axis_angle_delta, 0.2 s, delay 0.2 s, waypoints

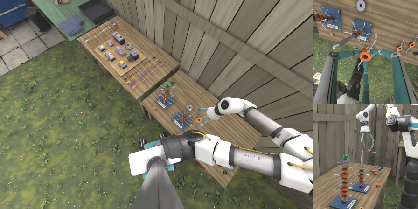R 158 -371 317, 3 24 -97, -98 -20 -8, 34, tips 0 -23 199, 19 11 199, -21 12 199. Base. Camera 43 -25 1163, 35 -9 -93, -27 -96 0

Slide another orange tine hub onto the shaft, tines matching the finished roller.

position: 7.8 3.4 5.1; rotation: 0.01 0.00 -1.00 10.5; gripper: 2.0; thumb: 0.0 0.8 -0.2; index: -1.1 -0.6 -0.4; middle: 1.1 -0.8 -0.4
base: 0.0 0.0 0.0
